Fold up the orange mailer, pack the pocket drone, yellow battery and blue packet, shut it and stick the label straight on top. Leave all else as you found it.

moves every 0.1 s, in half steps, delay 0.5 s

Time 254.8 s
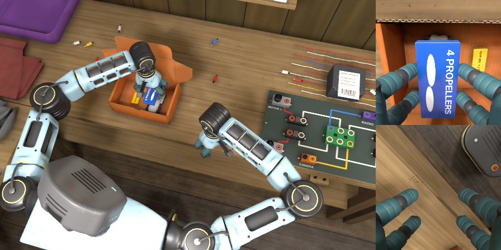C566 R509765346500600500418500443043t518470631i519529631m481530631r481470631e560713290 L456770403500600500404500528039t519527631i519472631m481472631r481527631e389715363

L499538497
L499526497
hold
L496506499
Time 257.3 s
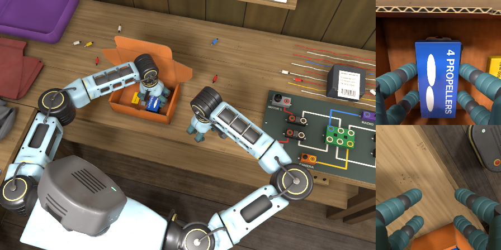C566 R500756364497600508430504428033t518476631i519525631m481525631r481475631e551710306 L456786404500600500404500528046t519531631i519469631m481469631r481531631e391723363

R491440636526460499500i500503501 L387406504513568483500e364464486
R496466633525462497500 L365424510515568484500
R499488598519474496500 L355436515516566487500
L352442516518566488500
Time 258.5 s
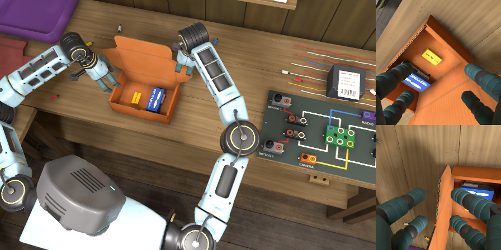C566 R488736412487595530472525407027t518478631i519522631m481521631r481478631e524704327 L414751408526596509464501593057t519537631i519464631m481463631r481537631e342713351

R501498496 L549490585524542492500
L530498546
hold
hold
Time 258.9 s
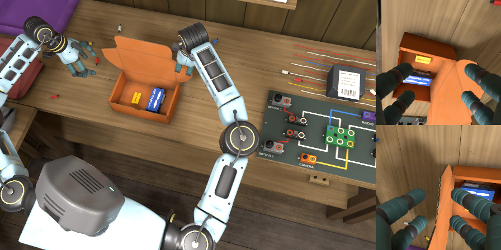C566 R488736412487595530473526407027t518478631i519522631m481521631r481478631e524704327 L402741419537592509498491600057t519537631i519464631m481463631r481537631e342711352

hold
hold
hold
hold
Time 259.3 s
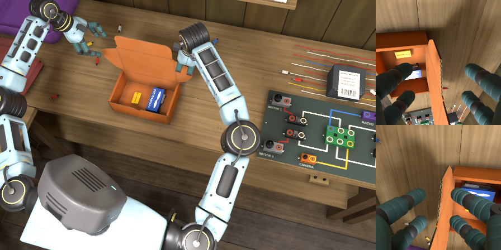C566 R489736412487595530472526407027t518478631i519522631m481521631r481478631e524703327 L410738435545589510525477594057t519537631i519464631m481463631r481537631e358709359

L504498495
L505498493
hold
hold
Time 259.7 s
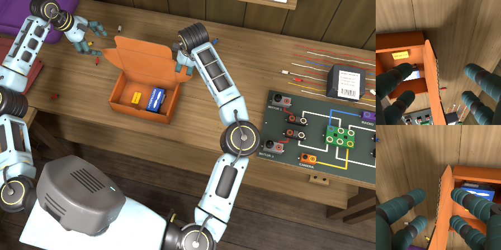C566 R488736412487594530472526407027t518478631i519522631m481521631r481478631e524703327 L410738435545589511525476594057t519537631i519464631m481463631r481537631e359709360

hold
R501510498497508501500 L506510496497492501500t500496500i500504500m500504500r500496500
R499520502495512502500 L510520495496486500500t500488500i500512500m500512500r500488500
R497532503495512502500 L515528495t500488500i500512500m500512500r500488500
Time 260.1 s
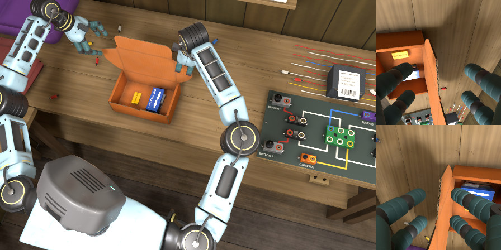C566 R488736412487595530473526407027t518478631i519522631m481521631r481478631e524703327 L410738435545589511525476594057t519537631i519464631m481463631r481537631e359709360

R495536502 L517532496t500493500i500508500m500508500r500492500
R494538500 L515534495t500497500i500506499m500506499r500494499
R494538500 L516534493t500497500i500504500m500504500r500496500
R494538500 L516536493i500505499m500505499r500495499
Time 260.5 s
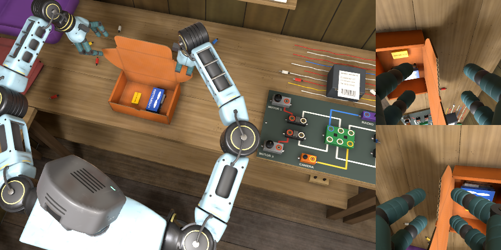C566 R488737412487595530471525408027t518478631i519522631m481521631r481478631e524704327 L411739435544589512523476594053t519535631i519465631m481465631r481535631e358710360

R494536500 L516534493i500501500m500502500r500498500
R496524500 L512524496t500497499i500506499m500506499r500495499
Lt500501500i500499500m500499500r500501500
R500504496 Lt500500501i500499501m500499501r500501501
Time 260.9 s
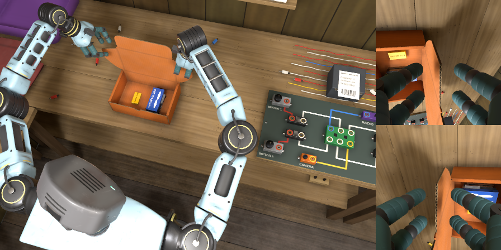C566 R487743413488595528467523409027t518478631i519522631m481521631r481478631e523706328 L413744435544589512519478596032t519525631i519476631m481476631r481524631e358712360

hold
hold
hold
hold
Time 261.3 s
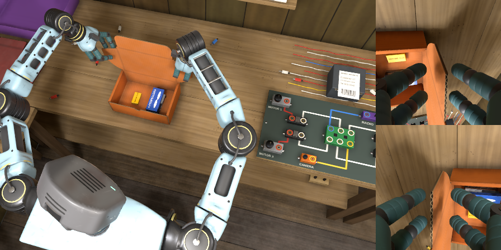C566 R486748414488595528467523409027t518478631i519522631m481521631r481478631e523709328 L416749434544589512519478596025t519521630i519480630m481480630r481520630e358714360

hold
L500498496
hold
hold
L499498497
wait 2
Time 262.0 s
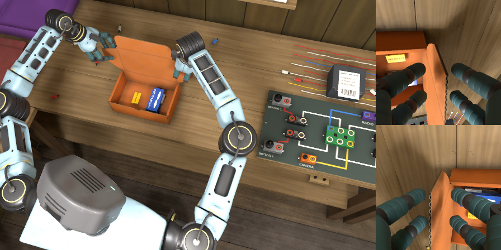C566 R486749413488595528467523409027t518478631i519522631m481521631r481478631e523709328 L416750434544589512519478596028t519522631i519478631m481478631r481522631e358715360

hold
Rt500505500i500496500m500496500r500505500 L501498496t500494500i500506500m500506500r500495500
hold
Rt500505500i500496500m500496500 Lt500494500i500506500m500506500r500495500
Rt500505500i500496500m500496500r500505500 Lt500494500i500506500m500506500r500495500
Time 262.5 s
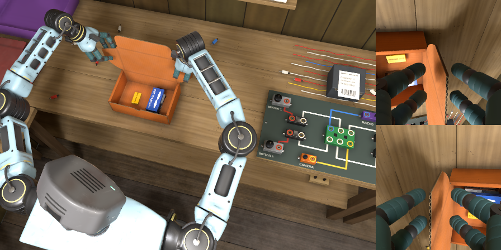C566 R486749413488595528467523409027t518478631i519522631m481521631r481478631e523709328 L415750434544589512519478596028t519522631i519478631m481478631r481522631e357715360

Rt500505500i500496500m500496500r500505500 Lt500494500i500506500m500506500r500495500
Rt500505500i500496500m500496500 Lt500494500i500506500m500506500r500495500
Rt500505500i500496500m500496500r500505500 Lt500494500i500506500m500506500r500495500
Rt500505500i500496500m500496500r500505500 Lt500494500i500506500m500506500r500495500
Rt500505500i500496500m500496500r500505500 Lt500495500i500506500m500506500r500495500
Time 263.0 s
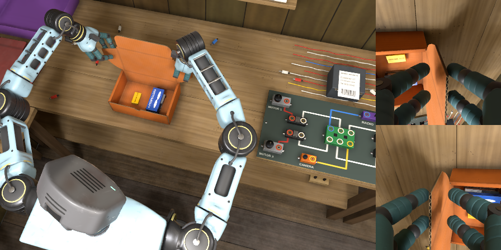C566 R486749413488595528467523409019t518483631i519518631m481518631r481482631e523709328 L415750434544589512519478596017t519516631i519483631m481484631r481518631e357715360

Rt500506499i500496500m500496500r500505500 Lt500499499i500501499m500501499r500494500
Rt500500499i500496500m500496500r500505500 Lt500496498i500504498m500503498r500498499
R501500498i500501500m500496500 Lt500492497i500510496m500509496r500493497
Rt500504498i500496498m500497498r500503498 Lt500489495i500515493m500515493r500488494
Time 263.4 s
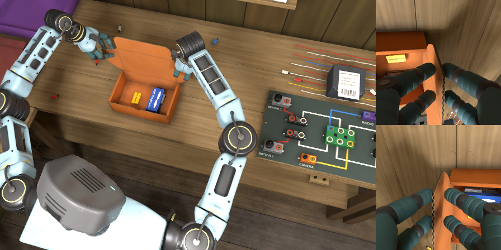C566 R486749413488595528467523409007t518490631i519513631m481513631r481488631e523709328 L415750434544589512519478596002t519509632i519491632m481491631r481511631e357715360

Rt500509497i500492496m500492496r500508495 Lt500488495i500518492m500517492r500486493
Rt500511496i500486494m500486493r500514492
Ri500486494r500514493 Li500517492
R500498494497506501500 L500498494497492501500i500516492
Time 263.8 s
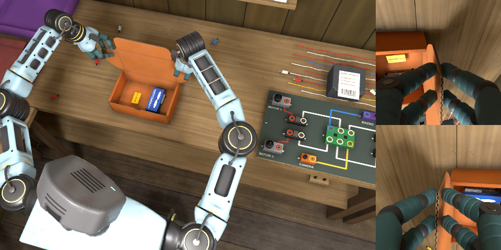C566 R486749413488595528467523409001t518493631i519510631m481510631r481492631e523709328 L415750434544589512519478596000t519508632i519491632m481492632r481509632e357715360

R497498490494518504500 L500498489495482502500
R495498485489534506500r500513494 L499498485489468500500
R492498482485550511500 L498498478483454500500
R489498479483562515500 L500498472477440498500e480494490
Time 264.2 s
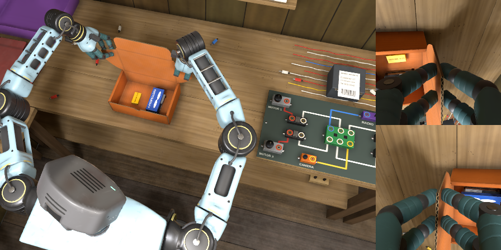C566 R486749413488595528467523409000t518495630i519509630m481509630r481494630e523709328 L415750434544589512519478596000t519507632i519493632m481494631r481508631e358715360

R485500477482572519500 L504498467474432494500e479490492
R483500476482576523500 L507500466473428492500
R480500479483578528500 L511500466473426487500
R477500481486578531500 L513500466474426484500
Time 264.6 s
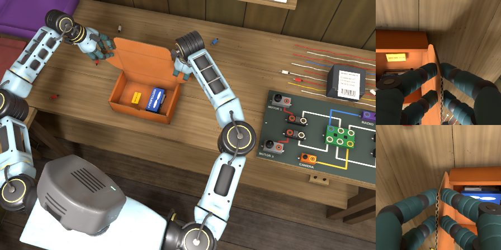C566 R486749412489596525455518412000t518495630i519509630m481508630r481494630e522708328 L415750433541590514508481598000t519507632i519493632m481494631r481508631e355714359

R476500484488580532500 L516502470476426480500
R475500486493580534500r500511495 L520502471477426476500
R475502488497580535500 L523502474478426472500
R476502491502576535500 L524502477484428470500
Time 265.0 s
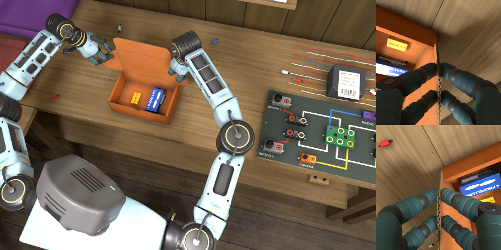C566 R484749409488597521427506432000t518495630i519509630m481509631r481495630e522708329 L415750429538591516475494597000t519507632i519493631m481493631r481508631e352713357

R477500493504570534500e534510483 L523502479486434471500
R480500497506562530500 L522502483489442472500
R482500497507552526500 L520500486492450476500
R487500495508538518500i500485492m500485492r500510495 L513502488499464480500
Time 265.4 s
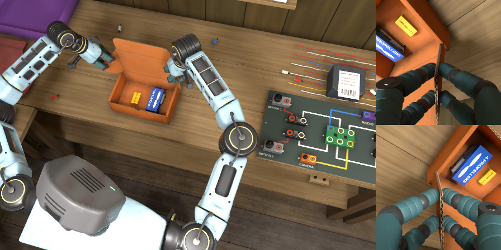C566 R479749407480595522404485477000t518495630i519509631m481509631r481495630e526710327 L418750424540589521434513574000t519506632i519492632m481493631r481507631e346714354

R492502488513520509500 L506504485508480486500
R495508481521506502500 L497510480517496489500
R494514470529496496500 L492516471527504487500
R494520461539490494500 L488522465535512486500i500518490r500489495
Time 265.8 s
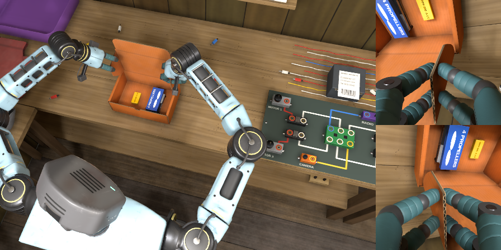C566 R475750406474591533406468514000t518495630i519510631m481510631r481495630e531712324 L421750421544584530415529544000t519506631i519492632m481493632r481507630e342715351

R495524457543484493500 L485528462541518483500
R496530455548480493500 L485534462545522483500
R496538455550480492500 L485540462548522482500
R493540457550480492500r500508496e543558450 L486542465550520483500
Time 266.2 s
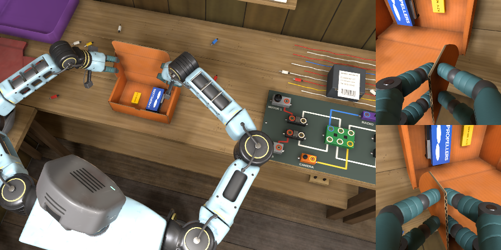C566 R474750406474587542410462523000t518496630i519510631m481510631r481495630e534713322 L422751420547580538413534535000t519505631i519491632m481492632r481506630e339716349

R492542460550482492500e535580449 L487544467550518483500
R494540466546484492500e526592448 L489542472544518485500t500491496i500519490m500518490r500491496
R496536473541486494500e517586451 L490536475537518487500
R498526482529488496500e511566459 L495528481528516489500
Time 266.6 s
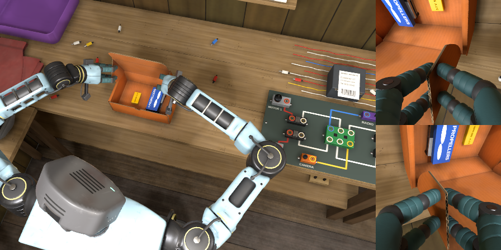C566 R473754399474574562407463505000t518496630i519510631m481510631r481495630e545718313 L420755414558563551420532551000t519505631i519491632m481492632r481506630e327720337

R500516489518492498500 L497518486
hold
Rr500507498
hold
